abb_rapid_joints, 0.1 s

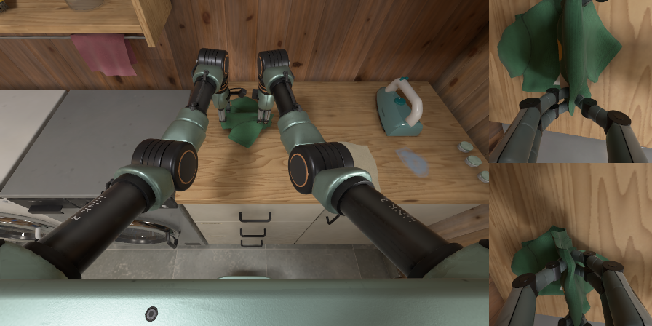R joints 55 -17 44 -9 -89 -165, 691 -66 969, 17 4 -98, -98 6 -17, 2, tips 0 -11 145, 12 8 146, -12 8 146. L joints 56 -16 42 -9 -88 9, 696 72 969, 17 -4 -98, -98 4 -18, 3, tips 0 13 145, 12 -7 146, -12 -6 146. Torso joints 782. Base. Head 0 57. Camera 126 0 1530, 54 0 -84, 0 -100 0
T_ROB_R: MoveAbsJ [54.7,-16.6,43.9,-9.5,-89.2,-165.0], vmax, fine, tool0;
T_ROB_R: g_MoveTo 2.3;
T_ROB_R: Set_thumb [0.0,-11.2,144.7];
T_ROB_R: Set_index [11.5,8.0,146.1];
T_ROB_R: Set_middle [-11.5,8.3,146.0];
T_ROB_L: MoveAbsJ [56.0,-15.8,41.8,-8.7,-88.2,9.5], vmax, fine, tool0;
T_ROB_L: g_MoveTo 2.6;
T_ROB_L: Set_thumb [0.0,13.4,144.6];
T_ROB_L: Set_index [11.5,-6.5,146.5];
T_ROB_L: Set_middle [-11.5,-6.1,146.1];
Set_torso [781.5];
Set_base [0.0,0.0,0.0];
Set_head [-0.1,57.0];

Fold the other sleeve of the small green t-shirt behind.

T_ROB_R: MoveAbsJ [56.2,-16.2,43.5,-9.0,-87.4,-165.2], vmax, fine, tool0;
T_ROB_R: g_MoveTo 0.0;
T_ROB_R: Set_thumb [0.0,20.6,124.3];
T_ROB_R: Set_index [11.5,-17.5,132.3];
T_ROB_R: Set_middle [-11.5,-16.4,132.3];
T_ROB_L: MoveAbsJ [57.7,-15.6,41.0,-8.4,-86.1,10.0], vmax, fine, tool0;
T_ROB_L: g_MoveTo 0.0;
T_ROB_L: Set_thumb [0.0,-19.0,124.7];
T_ROB_L: Set_index [11.5,19.6,131.3];
T_ROB_L: Set_middle [-11.5,19.3,131.3];
Set_base [-0.1,-0.1,0.0];
Set_head [-0.1,56.8];
